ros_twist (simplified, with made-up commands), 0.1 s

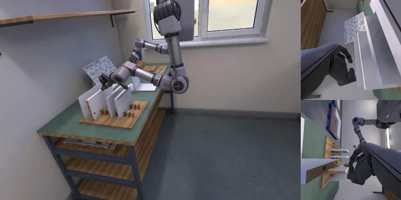R 434 -186 1027, 47 66 -59, -67 70 24, 0, tips 15 38 107, 21 53 109, 5 45 63, -12 43 56, -28 40 51. L 479 245 1026, 80 20 -57, -38 90 -21, 6, tips 16 -31 108, 22 -62 110, 5 -43 74, -11 -40 66, -27 -38 59. Base. Camera -100 1100 1417, 26 -84 -47, -97 -24 -11

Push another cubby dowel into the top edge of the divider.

right_twist: {linear: {x: -0.020, y: 0.034, z: -0.006}, angular: {x: 0.21, y: -0.23, z: 0.23}}
right_gripper: {position: 0.000}
right_thumb: {thumb_x: 0.000, thumb_y: 0.000, thumb_z: 0.000}
right_index: {index_x: 0.000, index_y: 0.000, index_z: 0.000}
right_middle: {middle_x: 0.000, middle_y: 0.000, middle_z: 0.000}
right_ring: {ring_x: 0.000, ring_y: 0.000, ring_z: 0.000}
right_little: {little_x: 0.000, little_y: 0.000, little_z: 0.000}
left_twist: {linear: {x: 0.000, y: 0.000, z: 0.000}, angular: {x: 0.00, y: 0.00, z: 0.00}}
left_gripper: {position: 0.007}
left_thumb: {thumb_x: 0.000, thumb_y: 0.000, thumb_z: 0.000}
left_index: {index_x: 0.000, index_y: 0.000, index_z: 0.000}
left_middle: {middle_x: 0.000, middle_y: 0.000, middle_z: 0.000}
left_ring: {ring_x: 0.000, ring_y: 0.000, ring_z: 0.000}
left_little: {little_x: 0.000, little_y: 0.000, little_z: 0.000}
cmd_vel: {linear: {x: 0.000, y: 0.000}, angular: {z: 0.00}}
